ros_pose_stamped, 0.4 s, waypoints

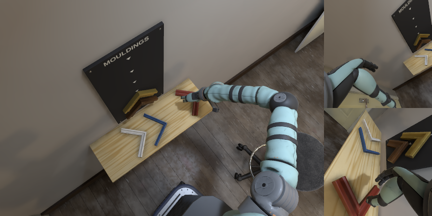R 456 -454 81, 17 -22 -96, 72 70 -4, 42, tips 13 12 105, 18 67 105, 3 66 105. L 284 194 638, 0 0 -100, -100 0 0, 81, tips 13 10 103, 18 -89 104, 3 -89 105. Base. Camera 267 -30 1235, 22 -24 -95, -75 -66 0
right_pose: {position: {x: 0.4557, y: -0.4537, z: 0.0812}, orientation: {x: 0.384, y: 0.912, z: -0.071, w: 0.123}}
right_gripper: {position: 0.0422}
right_thumb: {thumb_x: 0.0129, thumb_y: 0.0120, thumb_z: 0.1047}
right_index: {index_x: 0.0180, index_y: 0.0671, index_z: 0.1053}
right_middle: {middle_x: 0.0030, middle_y: 0.0664, middle_z: 0.1048}
left_pose: {position: {x: 0.2837, y: 0.1936, z: 0.6380}, orientation: {x: 0.707, y: -0.707, z: 0.000, w: 0.002}}
left_gripper: {position: 0.0806}
left_thumb: {thumb_x: 0.0127, thumb_y: 0.0103, thumb_z: 0.1033}
left_index: {index_x: 0.0178, index_y: -0.0890, index_z: 0.1043}
left_middle: {middle_x: 0.0034, middle_y: -0.0895, middle_z: 0.1053}
base: {forward: 0.0000, left: 0.0000, turn_left: 0.000}

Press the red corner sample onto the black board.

right_pose: {position: {x: 0.4389, y: -0.4877, z: 0.0446}, orientation: {x: 0.477, y: 0.879, z: -0.001, w: 0.000}}
right_gripper: {position: 0.0420}
right_thumb: {thumb_x: 0.0128, thumb_y: 0.0121, thumb_z: 0.1047}
right_index: {index_x: 0.0172, index_y: 0.0669, index_z: 0.1053}
right_middle: {middle_x: 0.0030, middle_y: 0.0663, middle_z: 0.1049}
left_pose: {position: {x: 0.2830, y: 0.1924, z: 0.6383}, orientation: {x: 0.707, y: -0.707, z: 0.000, w: 0.002}}
base: {forward: 0.0000, left: 0.0001, turn_left: 0.000}
